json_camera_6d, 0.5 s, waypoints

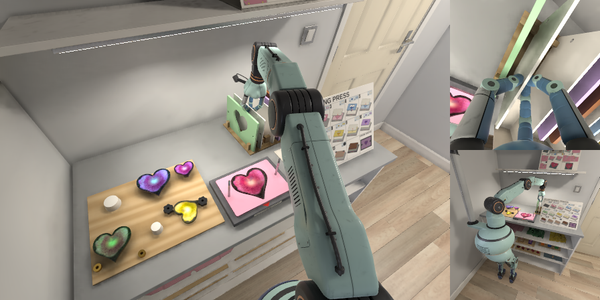R 111 -181 919, -9 58 81, 87 -36 35, 0, tips 0 -11 146, 5 4 145, -6 4 145. Base. Head -27 46. Camera 1561, 0 -69 -72
{"arm": {"position": [0.111, -0.181, 0.919], "rotation": [-0.491, -0.732, 0.471, 0.867, -0.358, 0.347], "gripper": 0.000, "thumb": [0.000, -0.011, 0.146], "index": [0.005, 0.004, 0.145], "middle": [-0.006, 0.004, 0.145]}, "base": [0.000, 0.000, 0.000], "head": [-0.469, 0.806]}

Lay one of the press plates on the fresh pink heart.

{"arm": {"position": [0.173, -0.237, 0.751], "rotation": [-0.240, -0.804, 0.544, 0.951, -0.082, 0.298], "gripper": 0.030, "thumb": [0.000, 0.015, 0.129], "index": [-0.024, -0.014, 0.119], "middle": [0.023, -0.014, 0.118]}, "base": [0.000, 0.000, 0.000], "head": [-0.469, 0.808]}
